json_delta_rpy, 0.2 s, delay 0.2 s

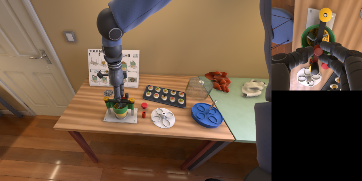R 584 1 187, 0 0 -100, 99 -11 0, 10, tips 0 -16 176, 15 16 178, -15 15 178. Base. Camera 138 -17 620, 73 -12 -67, -17 -99 0

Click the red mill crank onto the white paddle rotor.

{"arm": {"position": {"x": 0.1, "y": 0.3, "z": -4.6}, "grip": 0.00}}
